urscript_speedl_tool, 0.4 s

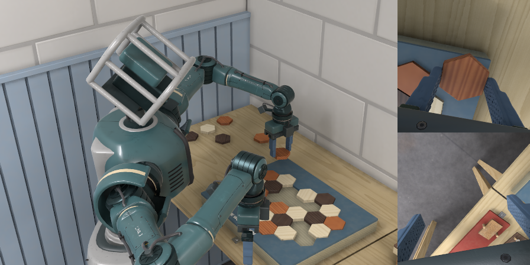R 80 889 1005, 0 100 0, 12 0 99, 110. L 238 1052 1650, 0 100 1, 85 0 52, 57. Base. Camera 1153, -2 51 86, 100 4 0

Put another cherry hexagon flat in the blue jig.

speedl(in_tool([0.000, 0.000, 0.000, 0.00, 0.00, 0.00]), a=5) # right
rq_move(0) # right
speedl(in_tool([-0.211, -0.110, -0.021, 0.00, 0.01, -0.02]), a=5) # left
rq_move(145) # left
set_base([0.000, 0.000, 0.000])
